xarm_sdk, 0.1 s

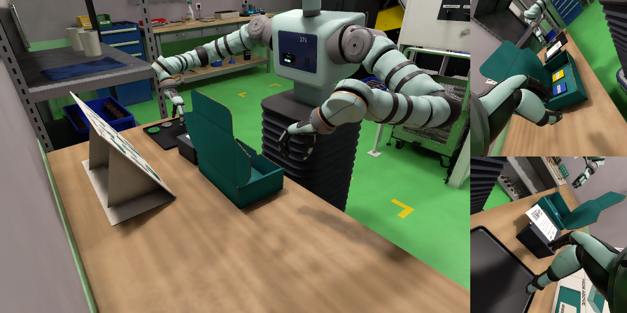R 508 -213 908, 14 1 -99, 4 100 1, 80, tips 13 -7 104, 18 85 106, 3 86 105. L 432 327 966, 3 -8 -100, -37 93 -9, 30, tips 12 -18 104, 18 -60 105, 3 -60 105. Base. Camera 926 765 1355, -49 -70 -52, -81 59 -4
right.set_servo_cartesian([508.3, -212.9, 907.6, 179.4, 8.0, 177.8])
right.set_gripper_position(846)
right.move_thumb(13.1, -7.4, 104.2)
right.move_index(18.0, 85.2, 105.5)
right.move_middle(3.3, 85.5, 105.1)
left.set_servo_cartesian([432.3, 327.0, 965.6, -175.0, -0.1, -158.3])
left.set_gripper_position(312)
left.move_thumb(12.5, -18.1, 104.1)
left.move_index(18.3, -60.1, 105.0)
left.move_middle(3.2, -60.4, 105.1)
base.move(0.0, 0.0, 0.0)

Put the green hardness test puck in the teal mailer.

right.set_servo_cartesian([526.5, -277.1, 905.0, 179.9, 8.0, 177.8])
right.set_gripper_position(843)
right.move_thumb(13.0, -7.7, 104.4)
right.move_index(18.0, 85.2, 105.9)
right.move_middle(3.4, 85.7, 105.0)
left.set_servo_cartesian([432.2, 326.8, 965.5, -175.0, -0.1, -158.3])
left.set_gripper_position(316)
left.move_thumb(12.2, -18.1, 104.2)
left.move_index(18.2, -60.2, 105.0)
base.move(0.0, -0.2, 0.0)
